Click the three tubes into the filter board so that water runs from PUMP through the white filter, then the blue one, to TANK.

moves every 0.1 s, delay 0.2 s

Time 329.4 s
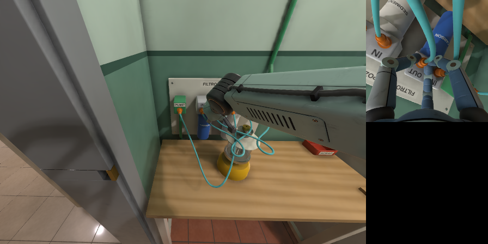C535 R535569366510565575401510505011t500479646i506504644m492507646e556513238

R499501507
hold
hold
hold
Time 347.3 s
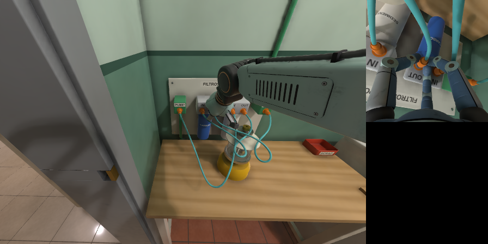C535 R534569364499578563400495505012t500478646i505505646m488507646e555514241

R500499503
R500499502
R501499502
R501500503
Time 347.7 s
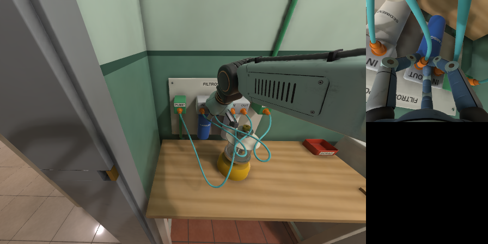C535 R534568365499578563400495505012t500478646i505504646m488507646e555514242

R500500503
R499500503
hold
R500501503
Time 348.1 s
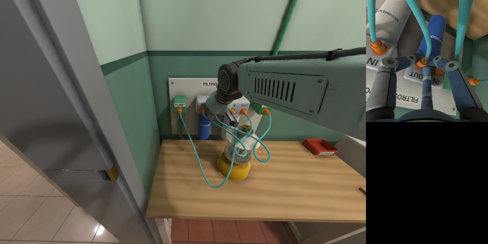C535 R535568366499578563400495505012t500478646i505504646m488507646e555514242

hold
Rm500498499
hold
hold
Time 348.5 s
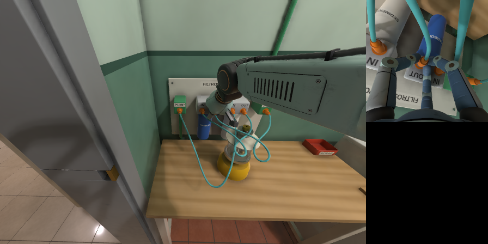C535 R535568366499578563400495505012t500478646i506504646m488507646e555514242

R500500503m499498499
R500499503
R500500504
R501501504
R500502504
hold
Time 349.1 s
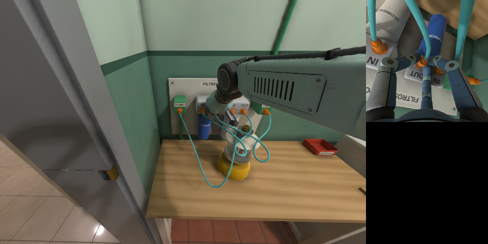C535 R535568366499578562400495505013t500478646i506504646m488506645e555514243

R498501503
R498500504
R499500504
R500500504
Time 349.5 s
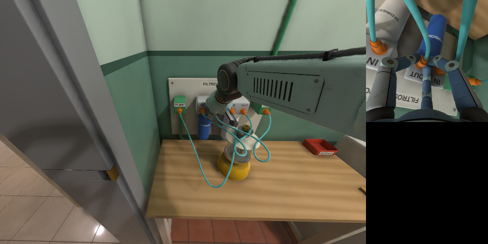C535 R535568366499578563400495505013t500478646i506504646m488506645e555514243

hold
hold
Rt500493500i502501500m505498500
Rt500493499i504502500
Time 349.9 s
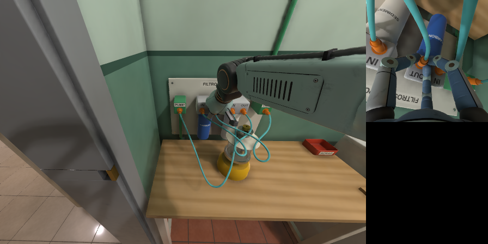C535 R535568367499578562400495505013t500478646i506503646m488506645e555514243

Rt500494498i504503500m505498500
Rt500493498i502502500m504498500
Rt500492499i499500500m501498501
Rt500495501m497501502
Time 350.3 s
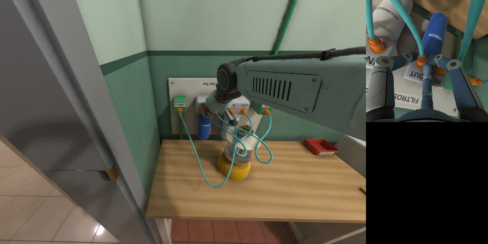C535 R535568367499578563400495505016t500471645i509504646m493505645e555515243

Rt500499503m496502502
Rt500502502i499500500m496502501
R500500500m496502501
Rm494503501
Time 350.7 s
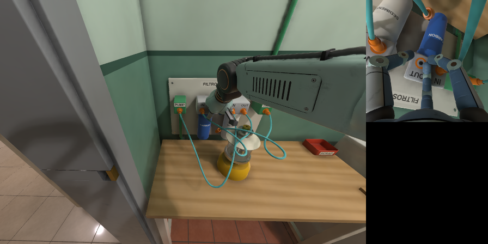C535 R535568367499578563400495505020t500464645i509504646m493504646e555515243

Rm493503501
Ri500500501m493503502
Rm492503503
Rm492503503
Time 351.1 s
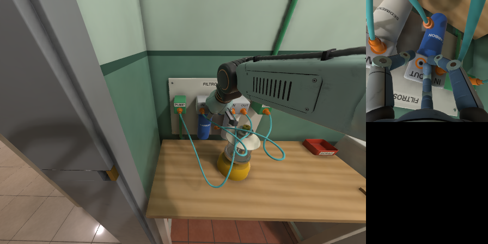C535 R535568367499578563400495505020t500466646i508505646m491505645e555515243

Rm492502503
Rm493501503
Rm494500503
hold
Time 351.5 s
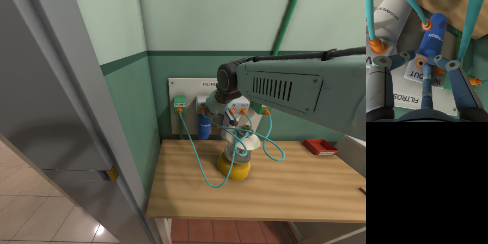C535 R535568367499578563400495505020t500466646i508505647m490506646e555514243

hold
R502497491497498500500m494500502
R505495483494496499500
R505495482489494497500m500501500
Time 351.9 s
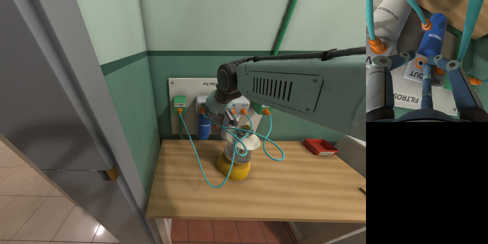C535 R535568367499578563400495505020t500466646i508504647m490506647e555514243

R504497488485492496500m504500499
R503499493483490495500m504500498
R503500495482490495500m503500498
R503500495482491495500m502500499
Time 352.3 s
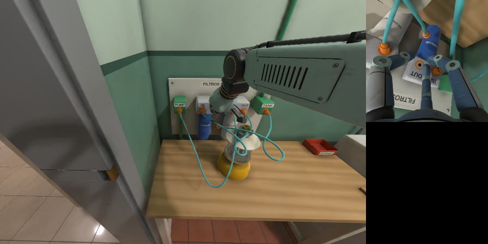C535 R536566360497586551400499497023t500466646i508504647m486506648e555514243

R502501496483491495500
R502502497483490495500
R502503498483490496500
R503504499483491496500
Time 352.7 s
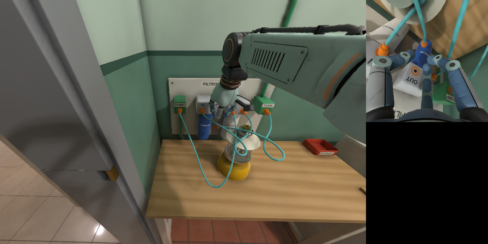C535 R538566357498596526402503482021t500466646i508504647m490506647e553519256

R503505499483491495500
R502508499486492496500
R502510499490495497500
R502506499495498498500
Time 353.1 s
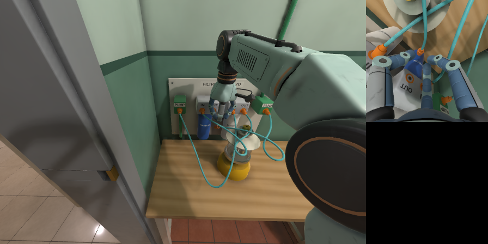C535 R539568355503600502406503467021t500466646i508504647m490506647e550528272

R500502500498499500500
hold
R500500500500500500500
Ri494497496m497502500
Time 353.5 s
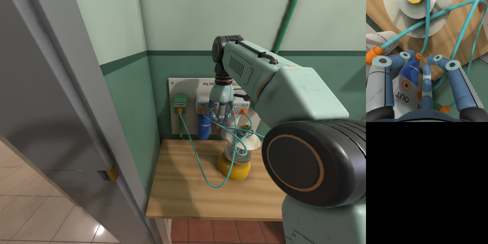C535 R539570355505600492408502462021t500466646i508504647m490506647e548533278

hold
Ri494497496
Ri497498497
hold
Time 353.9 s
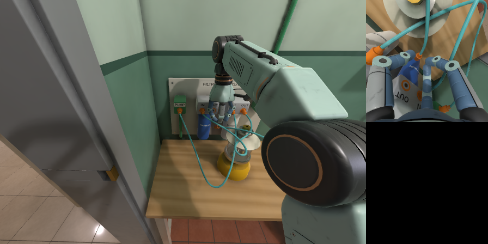C535 R539570355505600492408502462019t500466646i503502644m488507647e548533278

hold
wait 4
R499507501
R499514501
R499516501
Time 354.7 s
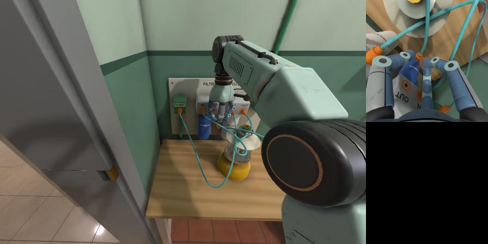C535 R539570355505600492408502462018t500466646i501500641m487508647e548533278

R500515502
R500514502500500499500
R500512501
R500506501
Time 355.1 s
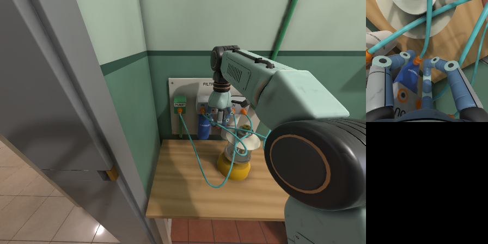C535 R539577356506600492408502462018t500466646i501500641m487508647e549532276

hold
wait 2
Rt500504503
Rt500508501
Rt500513497
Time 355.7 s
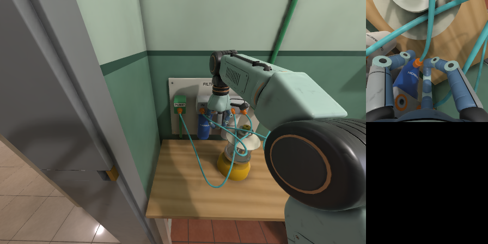C535 R539579356506599492408503462018t500466646i501500641m487508647e549532276

Rt500516495
Rt500514495
Rt500512496
Rt500511497i499497500
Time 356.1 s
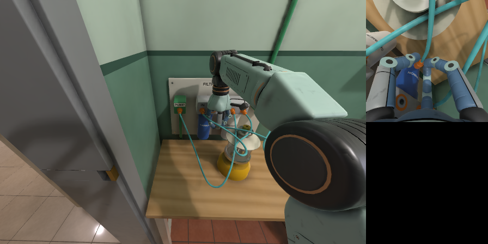C535 R539579356506599492408503462009t500479645i501501641m487508647e549532276

Rt500511497i499494500m500499500
Rt500511496i499490498m500497499
Rt500512495i497490497m500496499
Ri496489495m500495498
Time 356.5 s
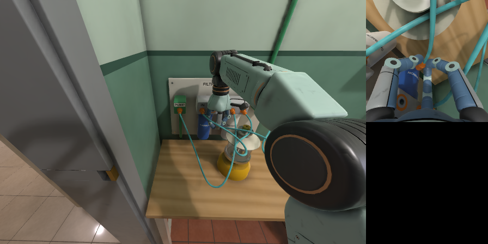C535 R539579356506599492408503462009t500484645i501504643m487509647e549532276

hold
R500499500
R500492499502501501500
R501484498504501502500
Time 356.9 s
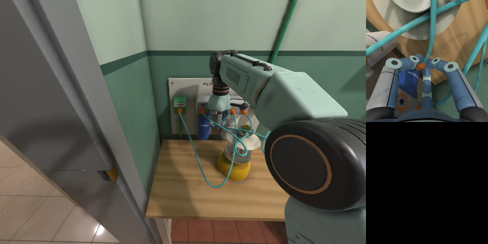C535 R539579356506599492408503462008t500484646i500503643m485508647e549532276

R501477497507502504500
R500475498510504505500
R499477497512506505500
R498481497513507505500
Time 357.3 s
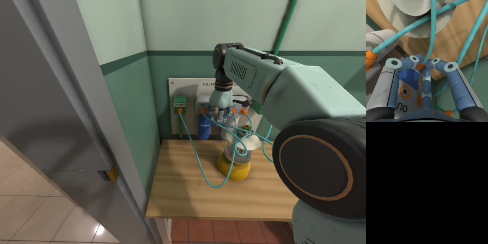C535 R539573355503600498407502464008t500484646i500503643m485507646e550529273

R497485498514507505500
R497488499514508504500
R496492499513509504500
R496495499513510503500
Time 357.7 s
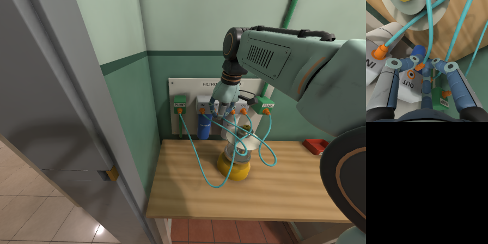C535 R538565355496598517404501473008t500484646i500503643m485507646e552521260

R496498500513510502500
R496501501512510502500
R495506502511511501500
R496509503510510501500
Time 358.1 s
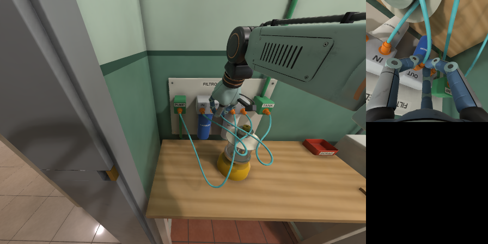C535 R537563356496593537401501487008t500484646i500503643m485507646e554516248

R497510503507508501500
R498510503503505500500
R498507502501502500500
hold
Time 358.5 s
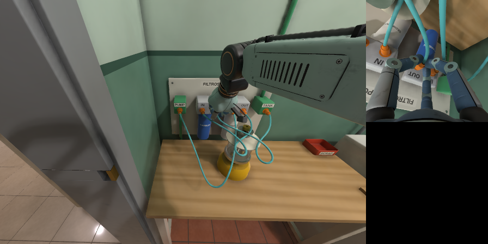C535 R535566357501587550400500502008t500484646i500503643m485507646e555514241

hold
hold
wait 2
R500502501503498499500
R500503502506496499500
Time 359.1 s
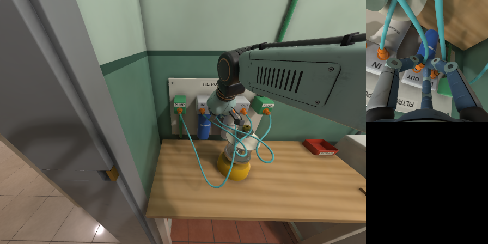C535 R535568358501586550400500504008t500484646i500503642m485508646e555514241

R500502502505497500500
R500501503
R500501503
R500501503
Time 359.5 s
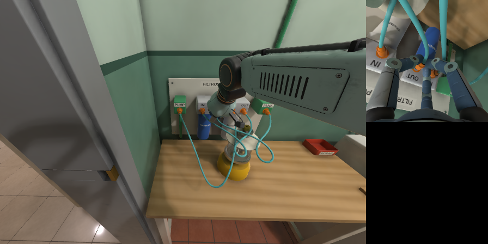C535 R535568358500583555400500500008t500484646i500503642m485508646e556514239

R500501503
R499501503
R499501503
R500500503
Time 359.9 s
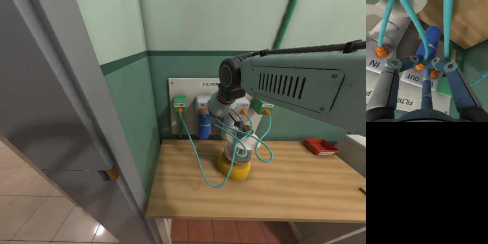C535 R535569360500583555400500500008t500484646i500503642m485507646e556514240

R500500503
R500500503
R500500503
hold
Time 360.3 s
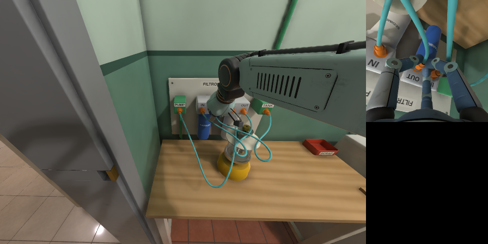C535 R535569361500583555400500500008t500484646i500503642m485507646e555514241

R501500503
hold
R500501503
R499501504
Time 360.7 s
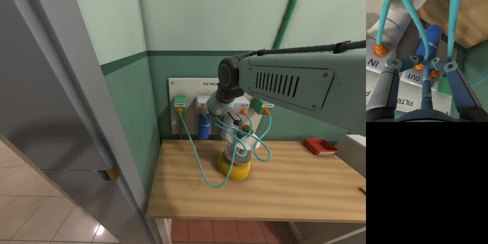C535 R535568361500583555400500500008t500484646i500503642m485508646e555514242

hold
R500501503
hold
hold
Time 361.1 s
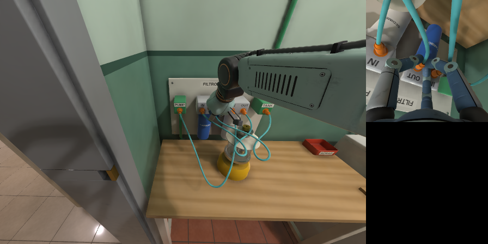C535 R535568362500583555400500500008t500484646i500503642m486507646e555514243

R500502504
R500502505
R500502506
R500502507
R500502506
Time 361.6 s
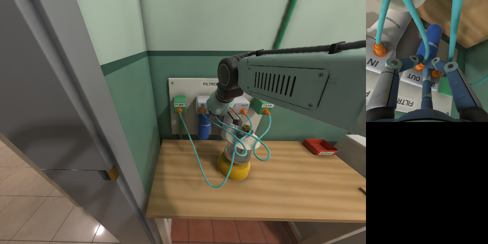C535 R535569362500583556400500500008t500484646i500503642m486507646e555514243

R500501507
R500501508
R500501508m500500501
R500502509i496492496m501500501
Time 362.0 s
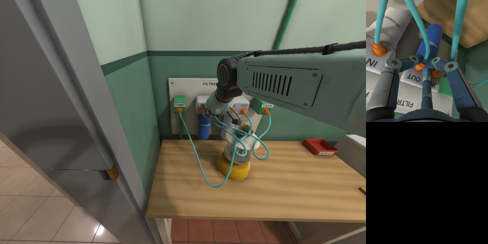C535 R535569363500583555400500500007t500484646i501503643m487507646e555515244

R500502509m502499501
R500501508m502498501
Rm501497501
Rt500510496m499496500
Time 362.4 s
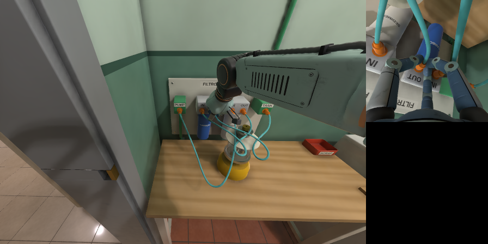C535 R535569364500583555400500500007t500484645i501503643m488509647e554515245

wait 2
R499502508
R498502508
R498502509
R499502510
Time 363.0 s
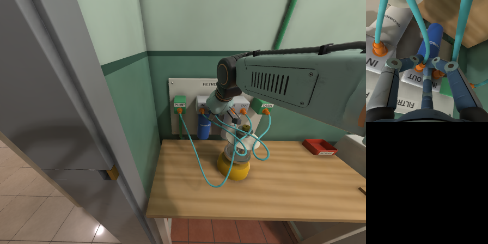C535 R535569364500583555400500500007t500484646i501503643m488508648e554515246

R499502511
R499502512
R499503510
hold
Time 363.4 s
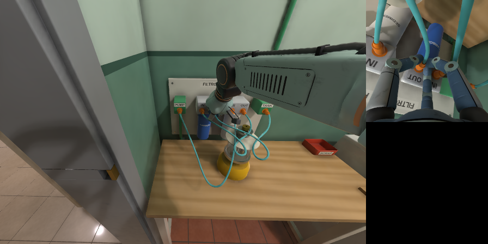C535 R535569365500583555400500501007t500484646i501503643m487508648e554515246

hold
R500501504
R500500501
R500499498
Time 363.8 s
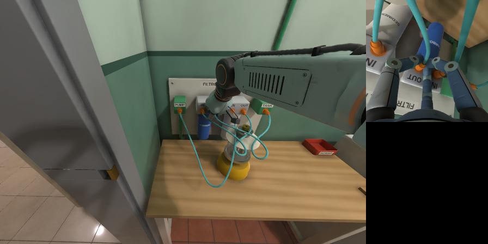C535 R535569366500583555400500501007t500484646i501503643m487508648e554516247

R500499496
R500499495t500509496m500500498
R501498494i498492497m499501499
Rt500507497i500492498m499502499
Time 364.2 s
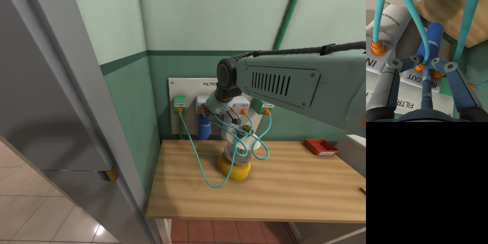C535 R535569364500583556400500500007t500485646i499503642m485508648e555515244

Rm501500498
Rm502499499
Ri501492498
Rt500493499i509506505
Rt500494498m501499500
Rt500494498i509507505m501498500
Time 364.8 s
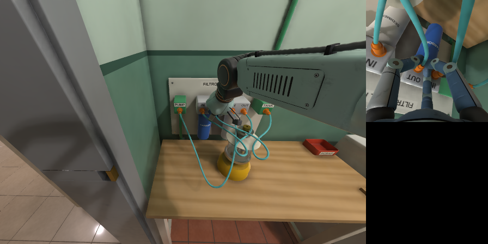C535 R535569363500583555400500500007t500486646i498502642m486509646e555515243

Rt500493499i508505504m502497500
Rt500490501i504502502m503496500
Rt500488502i501500500m503495499
Rt500491502m503494499
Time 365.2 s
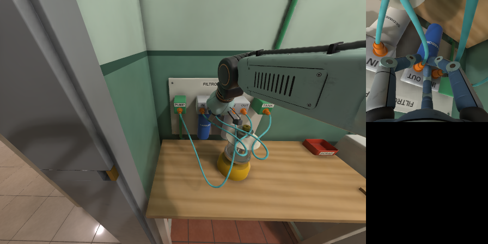C535 R535569363500583556400500500017t500478644i507508647m486509647e555514243

Rm502494498
Rm501495497
Rt500499500m498497498
Rm497498499
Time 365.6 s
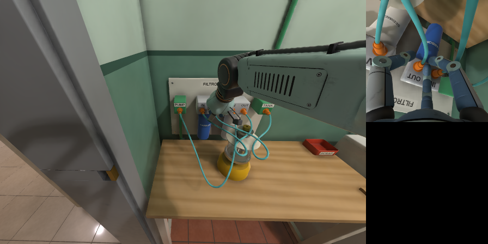C535 R535569363500583556400500500024t500466646i507508647m487507647e555514243

Rm497498499
Rm498498499
R500498498m500498499
R500489492m502497500
R501478483m504497500
R503469473i501500500m503500501
R505466467t500499501i502499500m501502501
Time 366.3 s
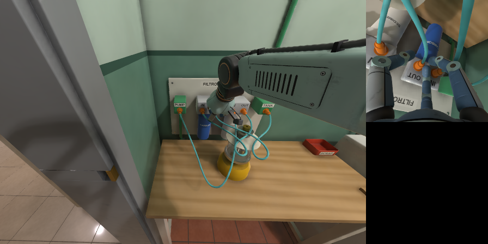C535 R535567361500583556400500500025t500466646i507508647m485507646e555514242

R508466464i502498500
R511466463m499501500
R512468462
R512469462
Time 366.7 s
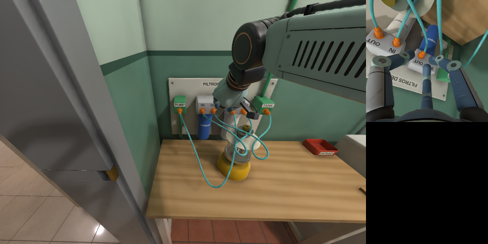C535 R537553348500583556400500500025t500465647i509507647m488507647e559512229

R512473465
R511478470
R509482476
R507487482
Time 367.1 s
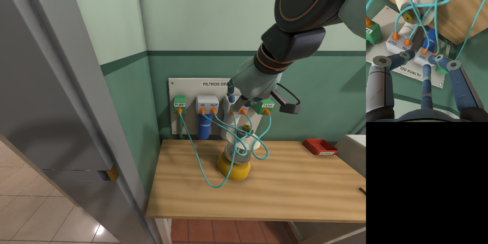C535 R543539332500583556400500500025t500465647i509506647m487507647e562511215

R504493491
R501498497
hold
hold
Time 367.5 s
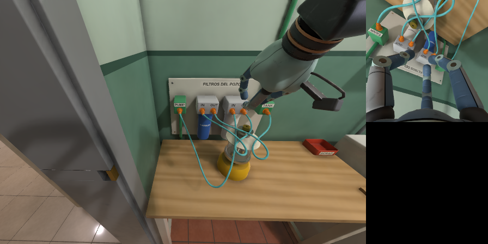C535 R546533324500583556400500500025t500465647i509506647m487507647e563512209

hold
hold
hold
hold
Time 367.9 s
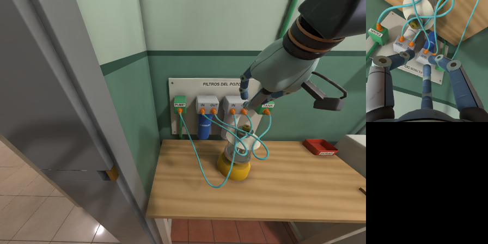C535 R546533323500583556400500500025t500465647i509506647m487507647e563512209

hold
hold
hold
hold
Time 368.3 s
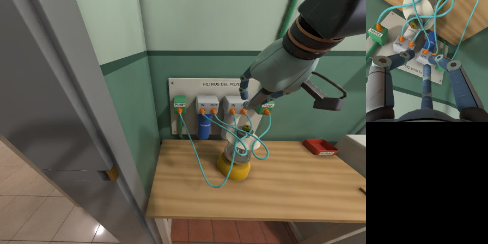C535 R546533324500583556400500500025t500465647i509506647m487507647e563512209

done
